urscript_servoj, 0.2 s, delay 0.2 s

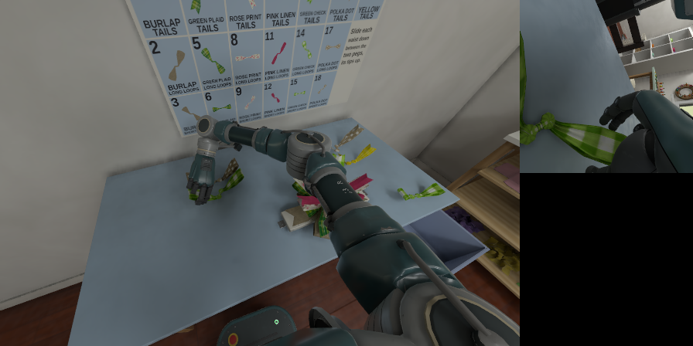R joints 78 13 -88 57 128 -94 -145, 522 69 903, -4 50 -86, -100 3 6, 53, tips 15 11 125, 24 79 126, 6 79 125, -10 40 66, -21 39 59. Torso joints 689. Base. Head -17 49. Camera 130 -25 1408, 63 -19 -75, -30 -96 0
servoj([1.3572, 0.2297, -1.5386, 0.9871, 2.2382, -1.6493, -2.5322])
rq_move(114)
set_thumb([0.015, 0.011, 0.125])
set_index([0.024, 0.079, 0.126])
set_middle([0.006, 0.079, 0.125])
set_ring([-0.010, 0.040, 0.066])
set_little([-0.021, 0.039, 0.059])
set_torso([0.689])
set_base([0.000, 0.000, 0.0000])
set_head([-0.3008, 0.8495])

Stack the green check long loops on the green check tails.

servoj([1.3539, 0.2285, -1.5387, 0.9856, 2.2349, -1.6468, -2.5339])
rq_move(149)
set_thumb([0.015, 0.017, 0.125])
set_index([0.024, 0.070, 0.126])
set_middle([0.006, 0.071, 0.125])
set_base([0.000, 0.000, 0.0002])
